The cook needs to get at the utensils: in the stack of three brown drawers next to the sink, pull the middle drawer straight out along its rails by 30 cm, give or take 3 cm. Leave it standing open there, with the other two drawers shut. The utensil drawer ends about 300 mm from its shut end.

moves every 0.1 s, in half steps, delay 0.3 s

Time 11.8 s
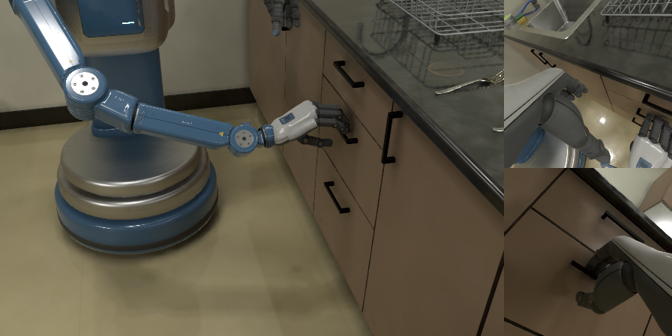C534 R558705598582553521552415513044t521535677i530600678m506598678r482600673l461603655e389668588 L524637628511596476465481408136t521515675i530352677m506351678r482350673l460353646e552543707

R448498489
R428498485i500492498r500494498
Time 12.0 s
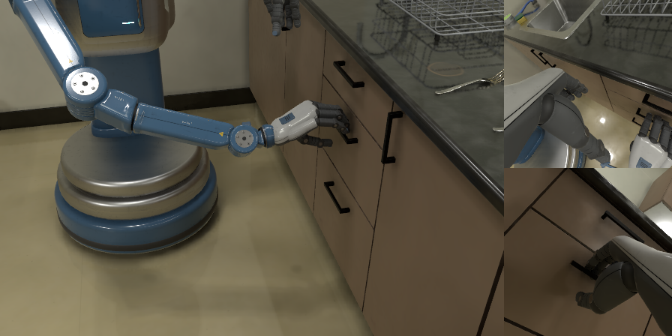C534 R558705598582553521552415513044t521535677i530600679m506598678r482600673l461603655e389668588 L524637628511596476465481408136t521515675i530352677m506351678r482350673l460353646e552543707

R410496481i500490498r501493498
R400498479i500491498r501494498 L497496501
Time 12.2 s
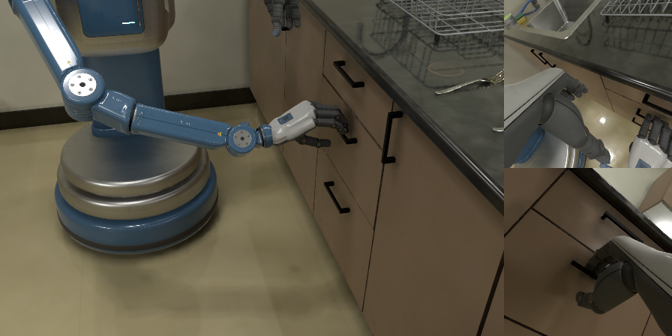C534 R557705598582554521552416513045t521535677i530603679m506599678r482602674l461603655e387668586 L524637628511596476465481408136t521515675i530352677m506351678r482350673l460353646e552543707

R398500478i500493499 L499498502
R398502478
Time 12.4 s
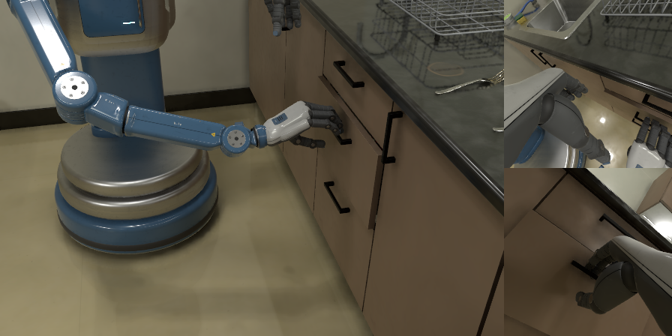C534 R551705597581554521553416513045t521534677i530602678m506600678r482602673l461603655e381669583 L524637628511596476465481408136t521515675i530352677m506351678r482350673l460353646e552543707

R398500478
R396500478
